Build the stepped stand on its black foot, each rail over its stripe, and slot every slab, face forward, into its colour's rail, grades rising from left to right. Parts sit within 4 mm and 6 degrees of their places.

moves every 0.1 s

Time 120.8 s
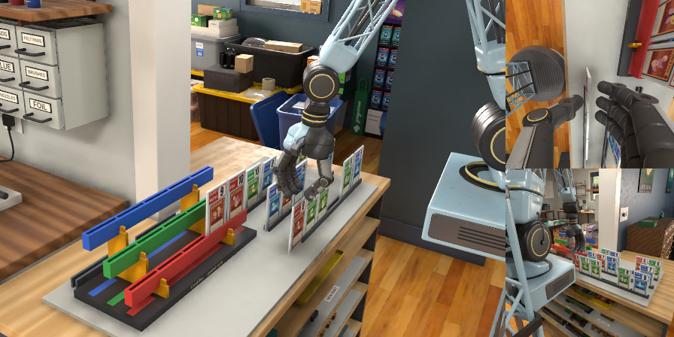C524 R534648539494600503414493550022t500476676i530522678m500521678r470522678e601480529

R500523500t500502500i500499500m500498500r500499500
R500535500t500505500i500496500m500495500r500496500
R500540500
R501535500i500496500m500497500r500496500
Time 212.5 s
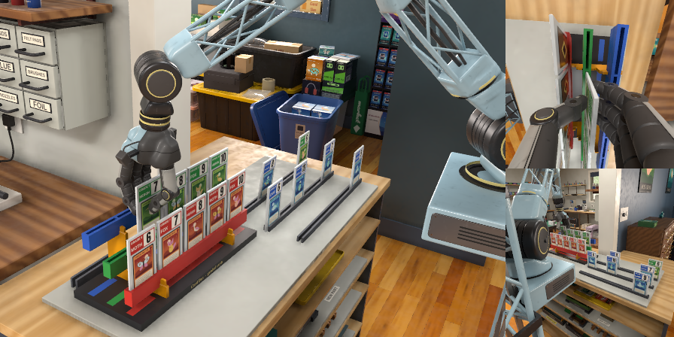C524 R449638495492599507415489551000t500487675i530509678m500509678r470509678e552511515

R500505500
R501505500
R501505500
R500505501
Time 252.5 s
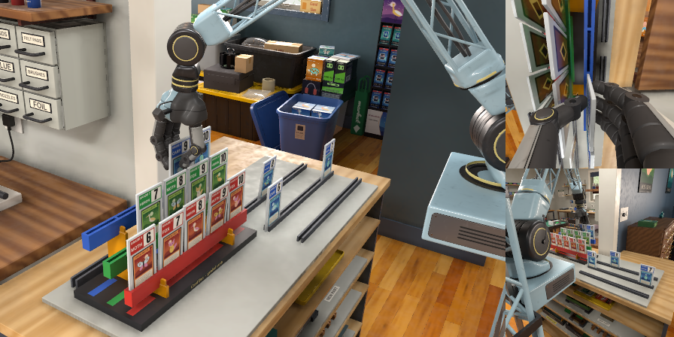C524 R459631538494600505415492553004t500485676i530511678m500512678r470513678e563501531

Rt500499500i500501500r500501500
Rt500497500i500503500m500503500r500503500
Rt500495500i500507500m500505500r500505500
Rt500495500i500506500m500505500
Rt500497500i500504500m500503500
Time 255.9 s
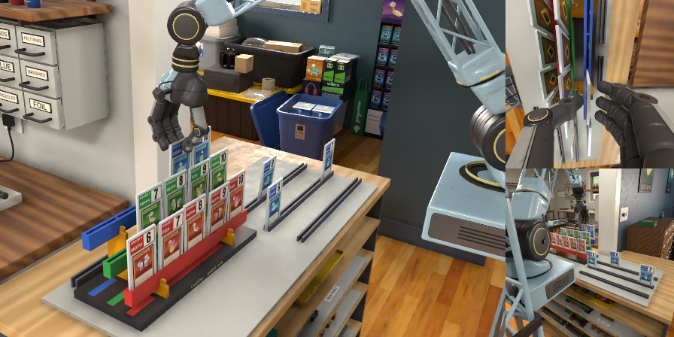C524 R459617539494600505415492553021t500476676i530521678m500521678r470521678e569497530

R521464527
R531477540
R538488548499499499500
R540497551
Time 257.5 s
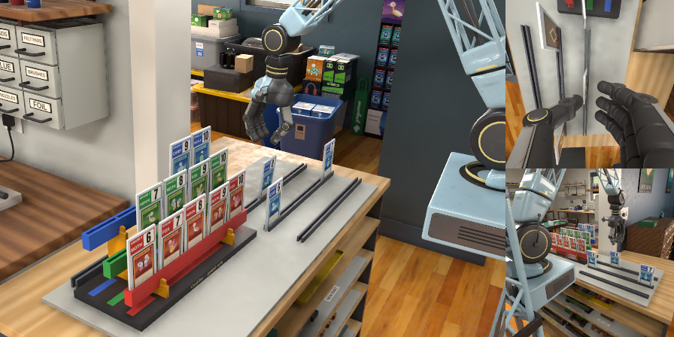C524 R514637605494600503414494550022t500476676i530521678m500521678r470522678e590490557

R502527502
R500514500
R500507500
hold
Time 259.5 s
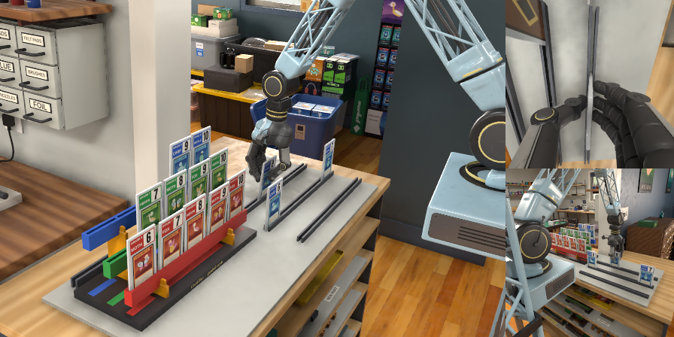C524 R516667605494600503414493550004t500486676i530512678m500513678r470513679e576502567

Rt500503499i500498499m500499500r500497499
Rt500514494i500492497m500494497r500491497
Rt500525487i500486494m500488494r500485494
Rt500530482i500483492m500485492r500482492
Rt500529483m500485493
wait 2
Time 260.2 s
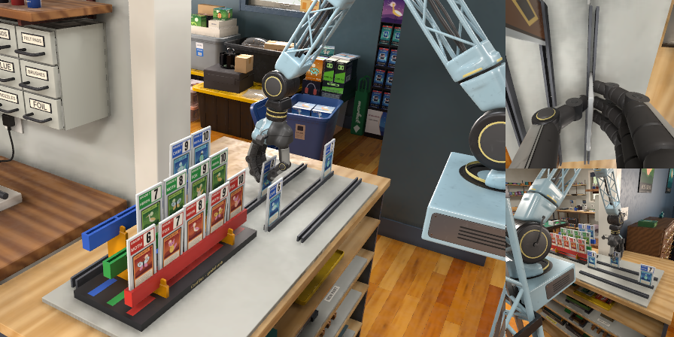C524 R516667605494600503414493550000t500488675i530511678m500511677r470511678e576502567

R500488500
R500473499
R498455496
R494443491
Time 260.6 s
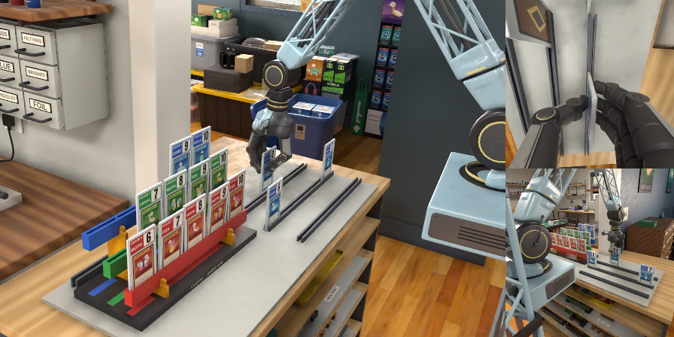C524 R516657605494600503414493550000t500488675i530511678m500511677r470511678e581497563

R488436484
R483435477
R477439469500501500500
R472445464
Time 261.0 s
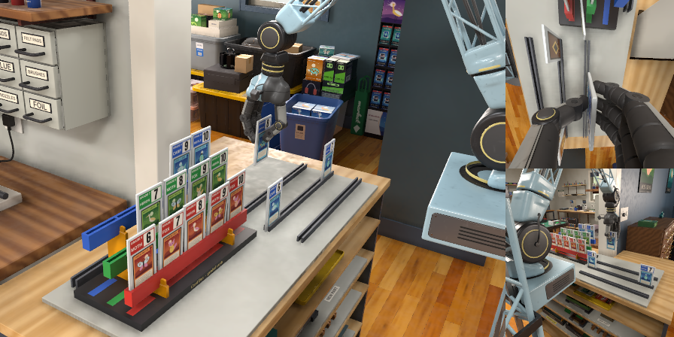C524 R509631596494600504414493550000t500488675i530511678m500511677r470511678e592487550

R468451459500500500500
R466455455
R464460452500500500500
R462464450
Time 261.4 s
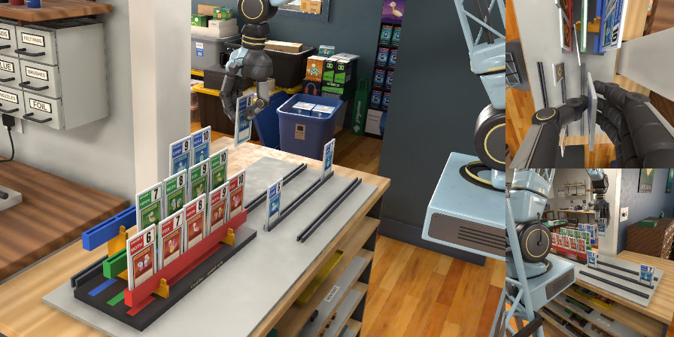C524 R496613580494600504414492551000t500488675i530511678m500511677r470511678e594484540

R461468449
R460470448
R460470448500500501500
R460471448
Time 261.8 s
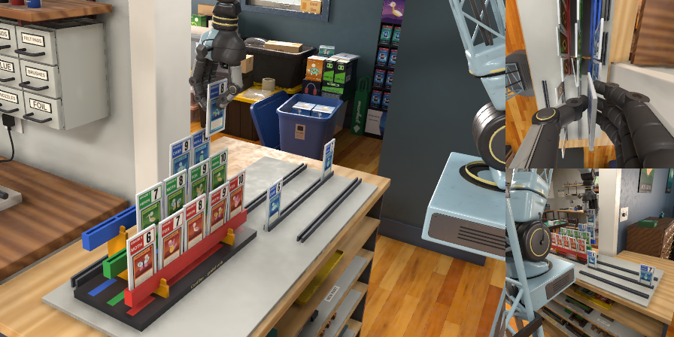C524 R477598556493600505414492551000t500488675i530511678m500511677r470511678e588486534

R461472447
R460474447
R460478447
R461484448
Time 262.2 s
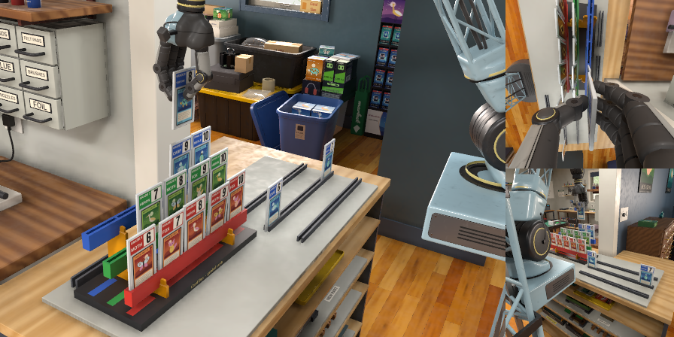C524 R459587534493600505414492551000t500488675i530511678m500511677r470511678e578491527

R468500457500500501500
R476517470
R488539485
R496556496
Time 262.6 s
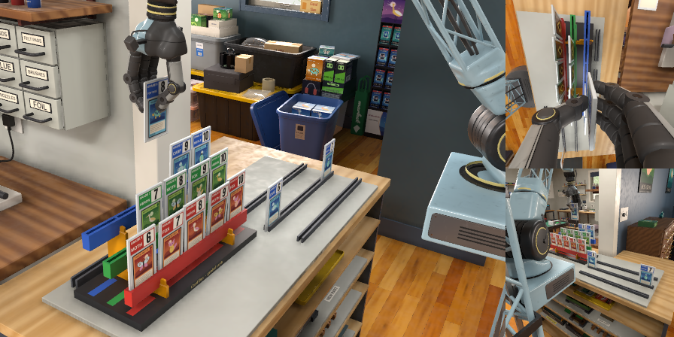C524 R448593520493600505414491551000t500488675i530511678m500511677r470511678e567498523

R500564501
R500562502
R501549501
R501533501
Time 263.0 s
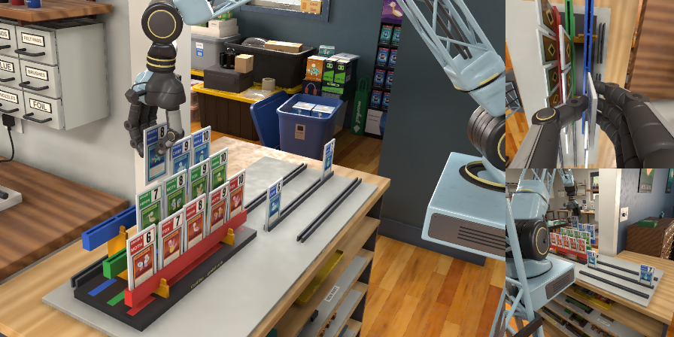C524 R448618520493600505414491551000t500488675i530511678m500511677r470511678e560503523

R501517501
R501509501
R501505501
hold
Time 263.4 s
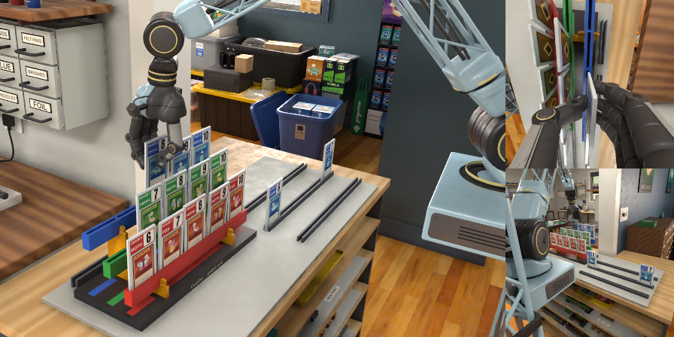C524 R449624521492600505414491551000t500488675i530511678m500511677r470511678e559504523

R500500500
hold
hold
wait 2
R499500499500500498500
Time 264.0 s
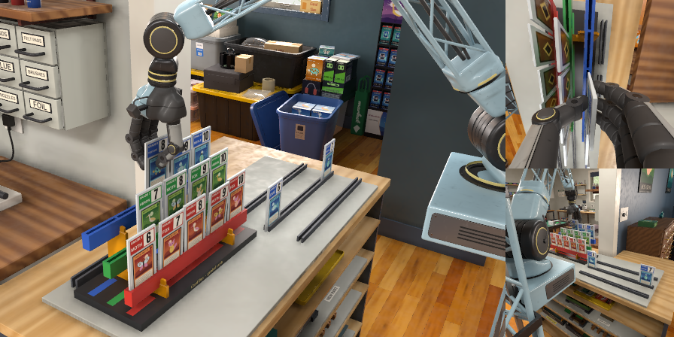C524 R448624521493600505414491551000t500488675i530511678m500511677r470511678e559504523

R498501497499500496500
R498503497e492507505
R499504500
R500504501
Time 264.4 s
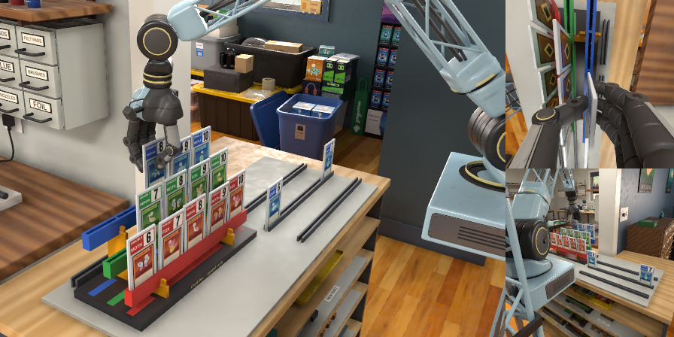C524 R448625520496600504414494551000t500488675i530511678m500511677r470511678e556507524

R500505500
R500506499
R501506500
R501505500t500527485i500483492m500484493r500482492
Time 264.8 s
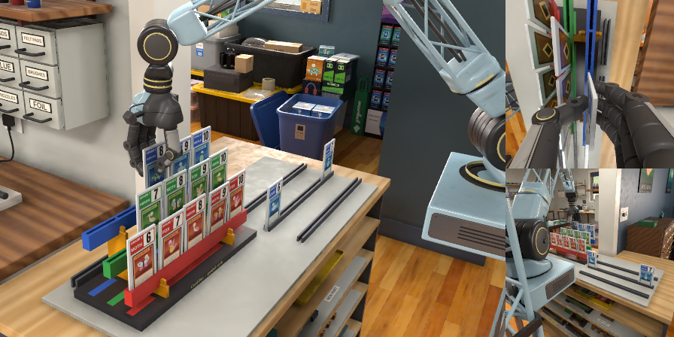C524 R448628520496600504414494551000t500488675i530511678m500511677r470511678e556508524

R500505500
R500505500
R500505500
R500505500
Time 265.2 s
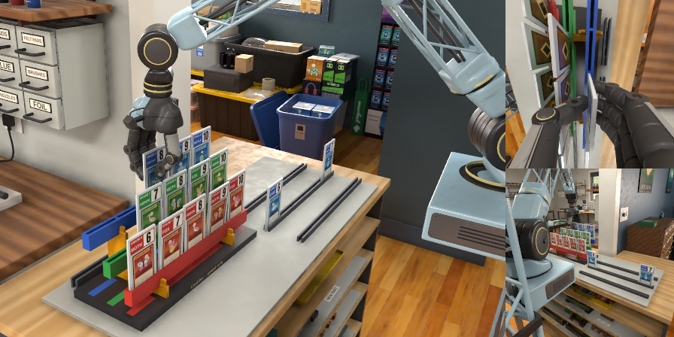C524 R448630520496600504414494551000t500488675i530511678m500511677r470511678e555508524

R500504500
R500502500
hold
hold
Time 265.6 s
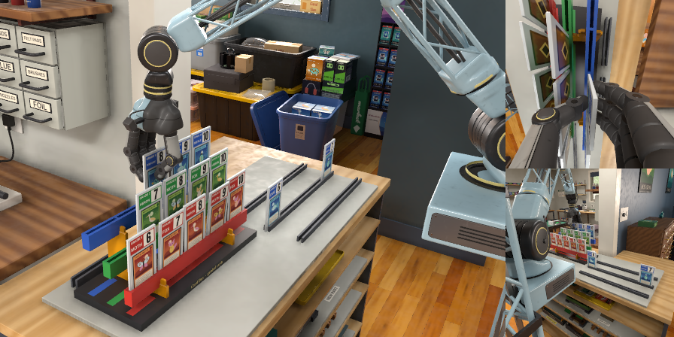C524 R448631520496600504414494551000t500488675i530511678m500511677r470511678e554509524

Rt500526486i500484493m500485494
Rt500513494i500492497m500493497r500491497
Rt500499500i500499500m500499500r500500501
Ri500501500m500501500r500501500
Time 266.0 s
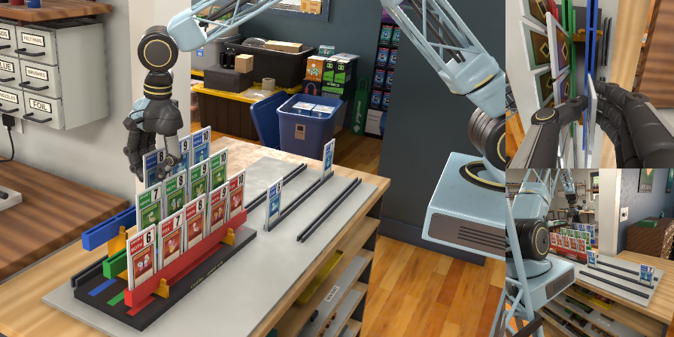C524 R448631520496600504414494551002t500486676i530512678m500512678r470512679e554509524

hold
Rt500500499i500501499m500501499r500501499
Rt500499500i500501500m500501500r500501500
Rt500495500i500505500m500505500r500505500
Rt500494500i500505500m500505500
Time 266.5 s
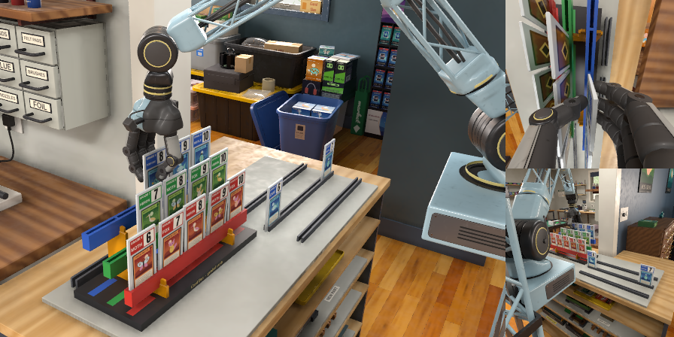C524 R448631520496600504414494551009t500484676i530515678m500516678r470516678e554509524

Rm500504500
Ri500501500m500501500r500501499
Rt500499500
hold
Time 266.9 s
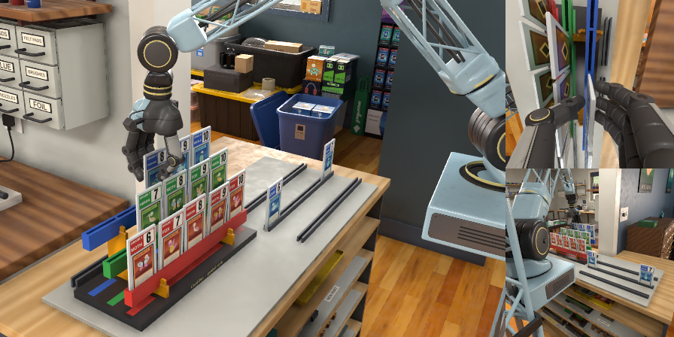C524 R448631520496600504414494551014t500480675i530517678m500518678r470518678e554509524

hold
hold
hold
hold
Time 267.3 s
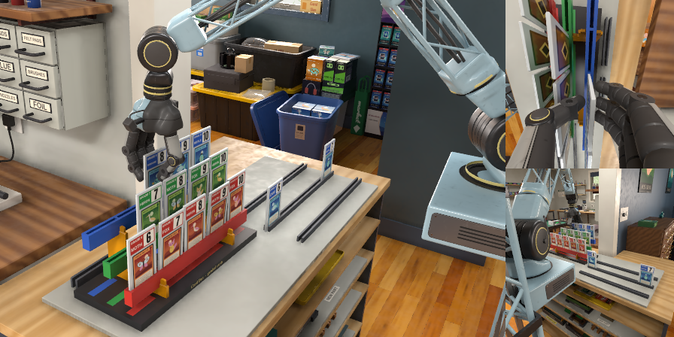C524 R448631520496600504414494551014t500480676i530517678m500518678r470518677e554509524

hold
hold
hold
hold
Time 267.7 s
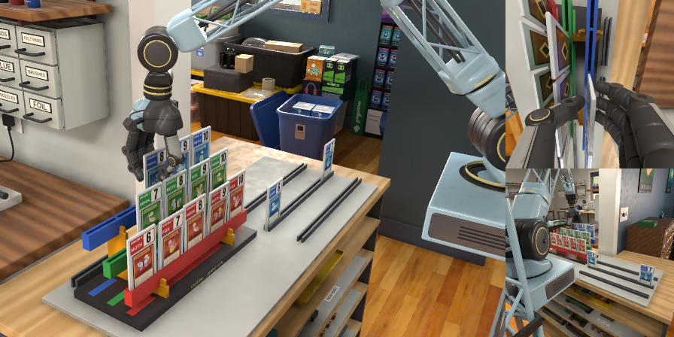C524 R448631520496600504414494551014t500480676i530517678m500518678r470518677e554509524

R501489501t500498500i500503500m500502500r500502500
R501476501t500496500i500504500m500504500r500504500
R501457500
R502447502
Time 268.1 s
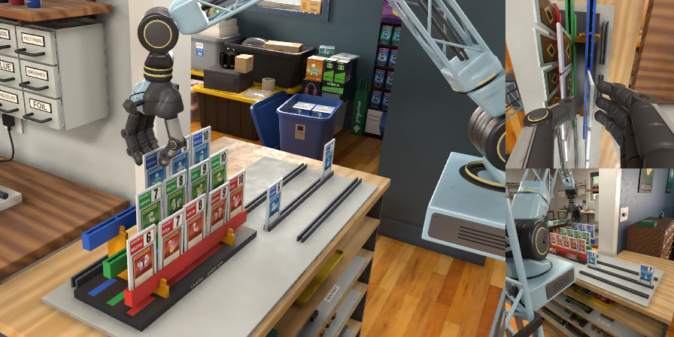C524 R448618520496600504414494551021t500477676i530521678m500521678r470521677e558506524

R510444512498500500500
R521450523496499502500
R531464535490498505500e544469517
R536477541484497508500e548469516
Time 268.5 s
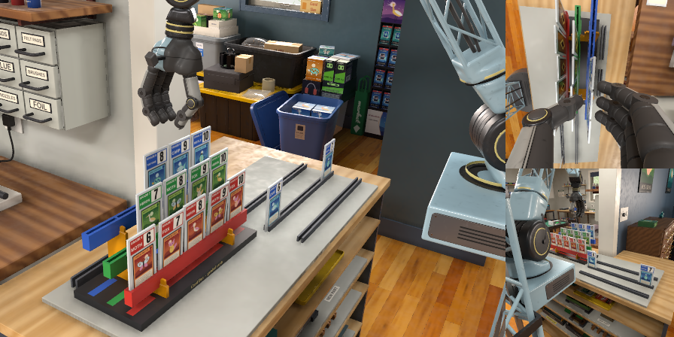C524 R458600530490599494413494550022t500476676i530521678m500522678r470522678e572495528

R537489544481496510500e545474516
R536496544480496510500e536481517
R535501543480496510500e526488517
R534506542479496509500e516494518
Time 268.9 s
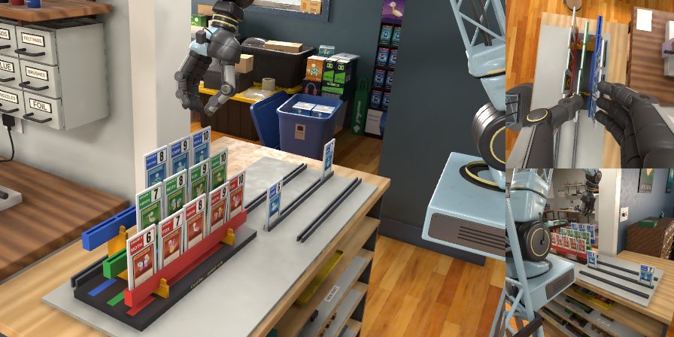C524 R473598546476591466411494546022t500476676i530521678m500522678r470522678e588486534

R534511542479496509500e505500519
R533515541479496509500e495506522
R530522537480496509500e488512530
R526527533480496508500
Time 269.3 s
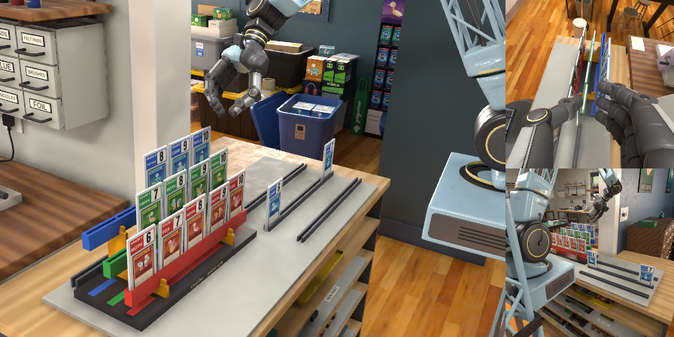C524 R486604561467573441410494543022t500476676i530521678m500522678r470522678e589487544

R524532530480496508500
R521537526481496507500
R518541522481496507500
R515543519481496507500
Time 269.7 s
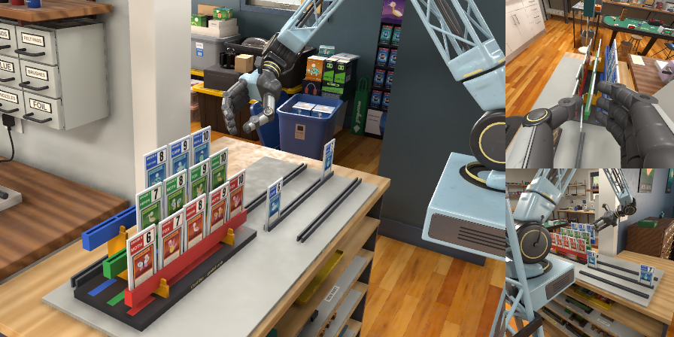C524 R495619571463550422408494539022t500476676i530521678m500522678r470522678e579499564

R512545516483497506500
R510546513486498505500e474547545
R508549510488498504500e475549540
R508558509e476550535
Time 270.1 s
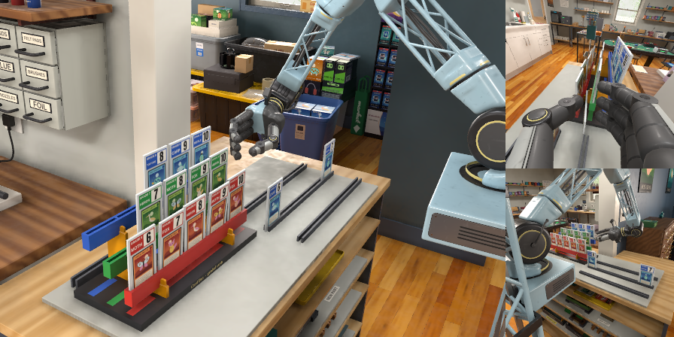C524 R499639576463531412407495537022t500476676i530521678m500522678r470522678e569519584

R507564508497499501500e479549529
R504563504e480547523
R502556502e484541518
R501541501e489529511
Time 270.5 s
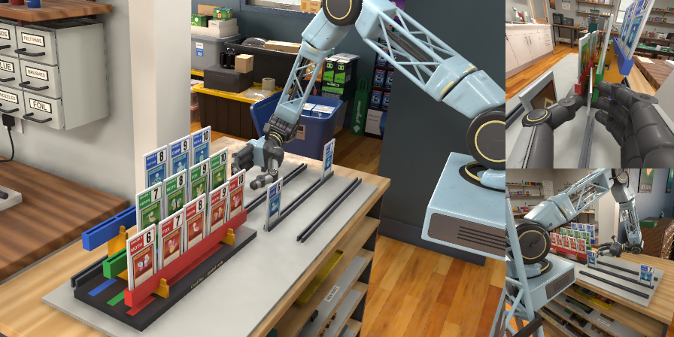C524 R501664578464529411407495536022t500476676i530521678m500522678r470522678e561539596

R501526501
R500513500501501499500
R500505500
hold
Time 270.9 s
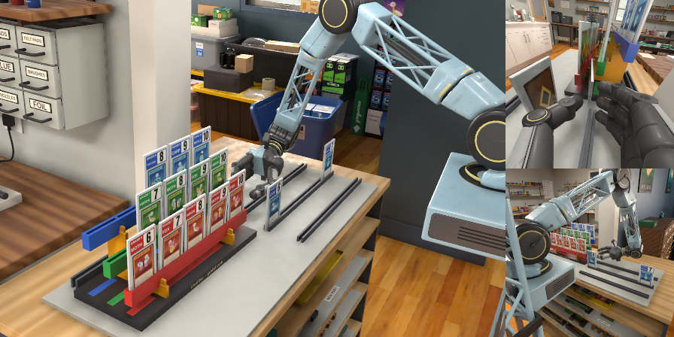C524 R501669578463530412407495537022t500476676i530521678m500522678r470522678e559545598

hold
hold
R497502491500502498500
R494504482499504497500
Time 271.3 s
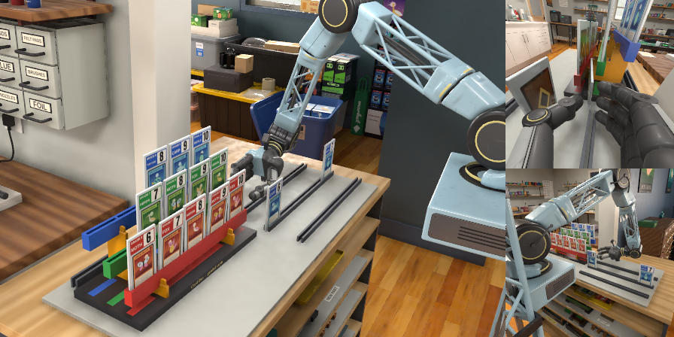C524 R500670575462530412408497539022t500476676i530521678m500522678r470522678e559544597

R491505475499504497500
R491506476499503497500t500501500i500499500m500499500
R492506480t500504500i500496500m500496500r500496500e491502491
R494505485
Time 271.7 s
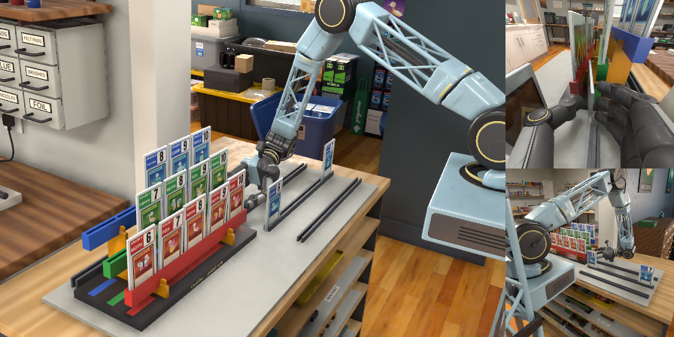C524 R497672566460530413409500542018t500478676i530519678m500520678r470520678e556544594

R496503492t500502500i500499500m500499500r500500501
Rt500511496i500495498m500495498r500495498
Rt500501500i500500501m500501500r500501500
Rt500506498i500497499m500497499r500496499
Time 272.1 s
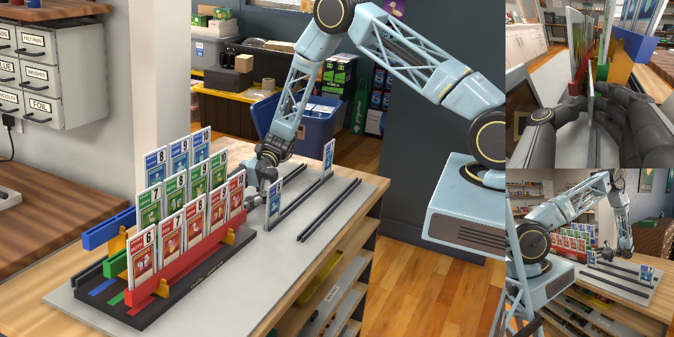C524 R496673565460530413409500542009t500484674i530516677m500517677r470517677e555544593

Rt500497502i500501501m500502501r500501501
Rt500501502i500497500m500498501r500497501
Rt500501502i500497501m500498501r500497501
Rt500504500i500496500m500496500r500496500
Rt500505500i500495500m500496500r500495500
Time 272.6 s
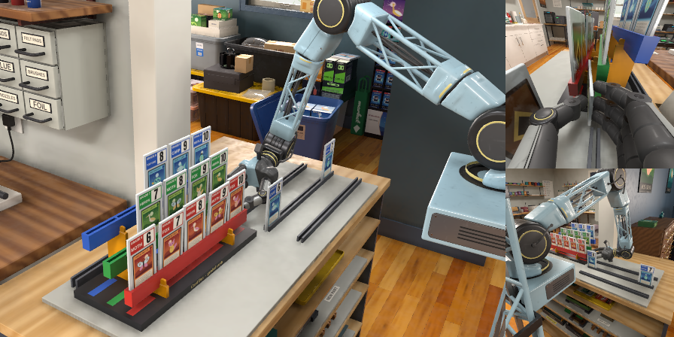C524 R496673565460530413409500542006t500485676i530513678m500515678r470514678e555544593

Rt500505500i500495500m500496500r500495500
Rt500499500i500499500m500496500r500499500
Ri500501499m500495500r500501499
Rt500511496i500494498m500496499r500494498
Rt500523489i500488495m500492496r500488495
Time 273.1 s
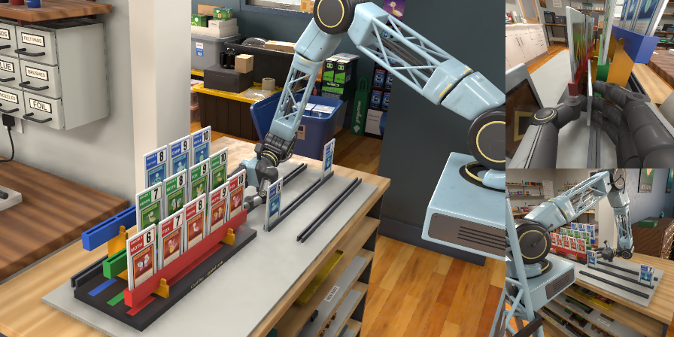C524 R496673565460530413409500542003t500485676i530512678m500511678r470513678e555544593

Rt500532482i500483493m500487493r500483493
Rt500530483m500485493
Ri500483493r500483493
hold
hold
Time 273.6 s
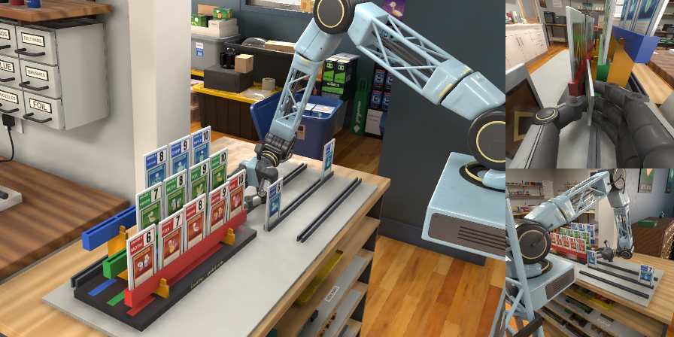C524 R496673565460530413409500542000t500488675i530511678m500511678r470511678e555544593

R503496508
R506492517
R508491524
R509492526
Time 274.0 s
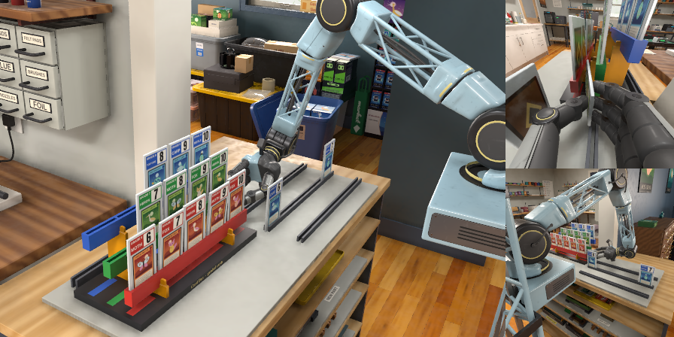C524 R498671571460531414409500542000t500488675i530511678m500511678r470511678e558543595

R509494527e507500508
R509495527e506501508
R509495527e507502509
R510495529e509502511
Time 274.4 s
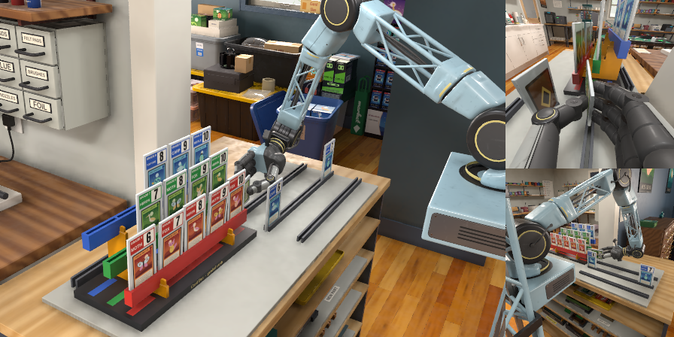C524 R502668582460531414409500542000t500488675i530511678m500511678r470511678e561543598

R513495534500501500500e511502513
R517495540501502500500e513501514
R521496542503504500500e515497513
R522497542505506499500
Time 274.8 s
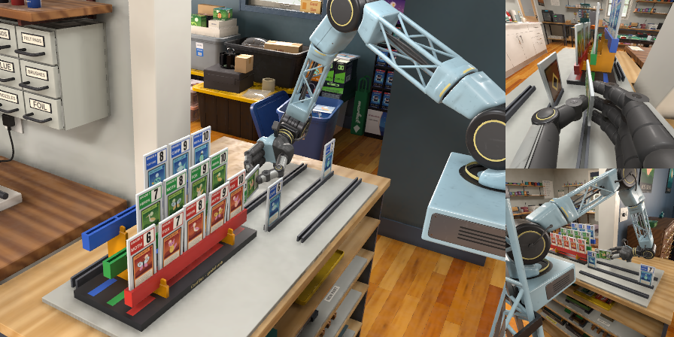C524 R508667596458532415410500544000t500488675i530511678m500511678r470511678e566543604

R523496541505508498500
R523497542505508498500
R523498542505506498500e515496510
R522498540504504498500e512501510
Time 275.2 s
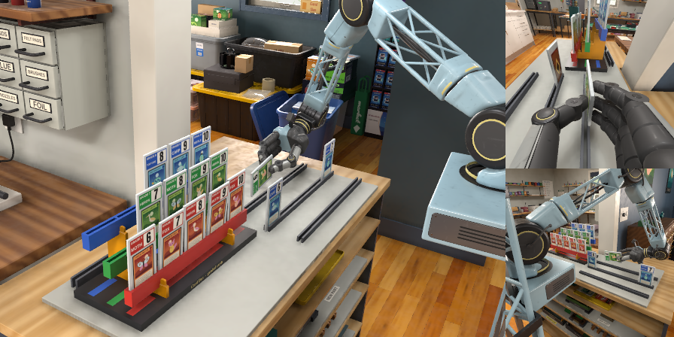C524 R519665616450540423416498554000t500488675i530511678m500511678r470511678e574540608

R518502533e510507512
R513506525500501500500e507511513
R507507514
R502505504t500528485i500482492
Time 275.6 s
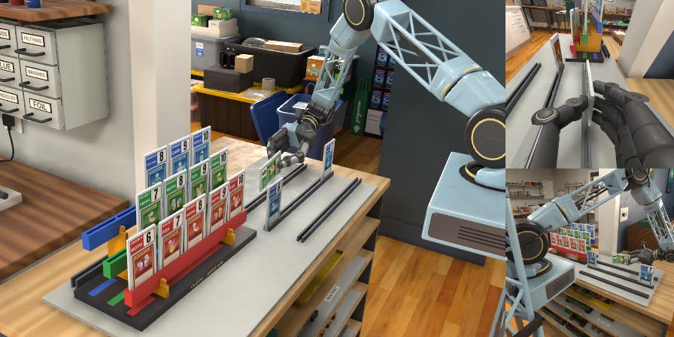C524 R525667627449541425417498556000t500488675i530511678m500511678r470511678e577544613

R500502499
R500501499
R500501500
hold
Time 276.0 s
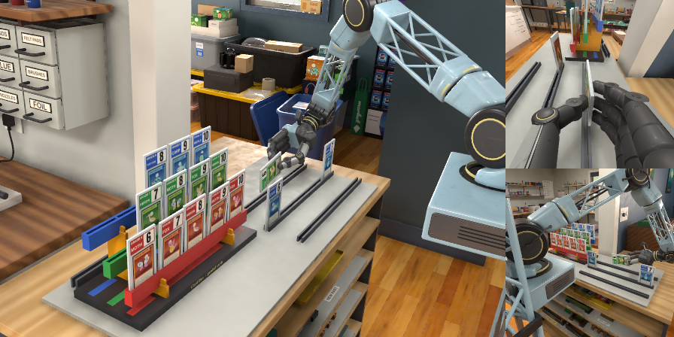C524 R526668627449541425417498555000t500488675i530510678m500511678r470511678e577544613

hold
R502500499501501501500
R505501498
R505500498
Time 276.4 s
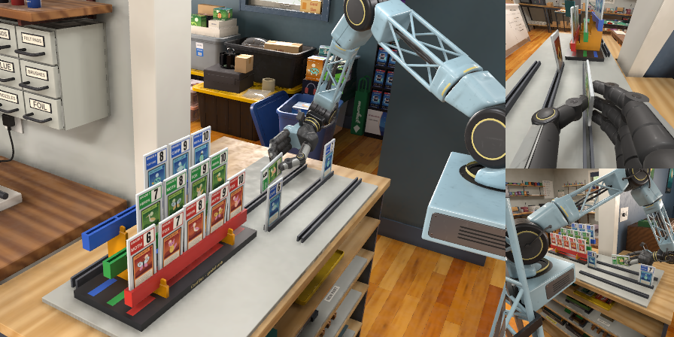C524 R527668626448542425417497556000t500488675i530510678m500511678r470511678e578544613

R503500499
hold
hold
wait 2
R501501500
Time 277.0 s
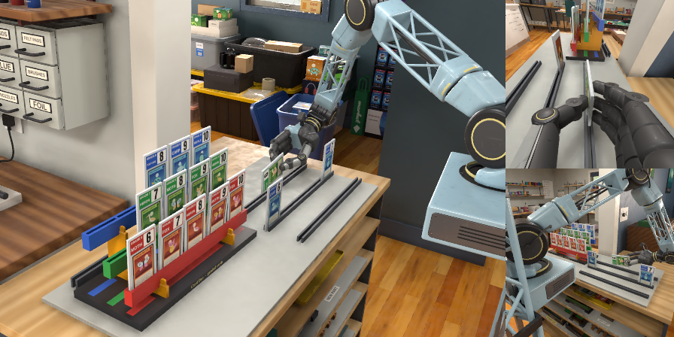C524 R527668626448542425417497556000t500488675i530510678m500511678r470511678e578543613

R501502499
R500504500
R500505500
R500505500
